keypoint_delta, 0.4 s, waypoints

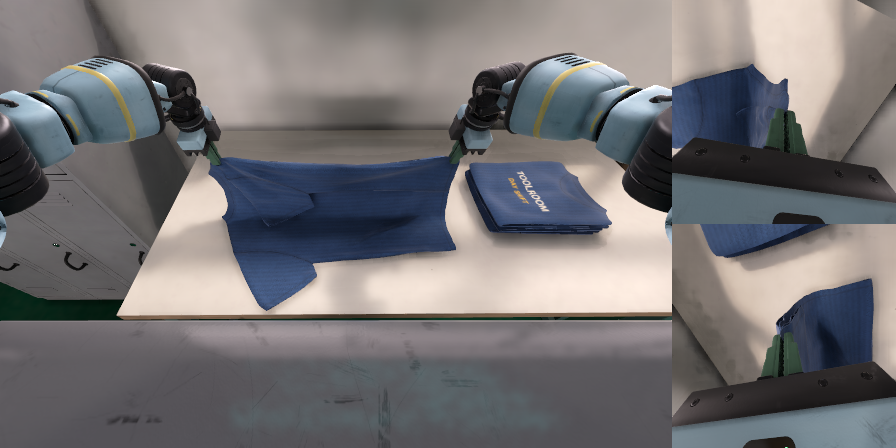R 313 433 562, 0 98 21, 0 21 -98, 3. L -318 435 559, 1 98 20, -2 -20 98, 4. Base. Head 0 52. Camera 1432, 0 79 62, 100 0 0

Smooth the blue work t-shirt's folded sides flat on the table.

R499500496501501493501499502 L500499495499501497499500505 B503500500
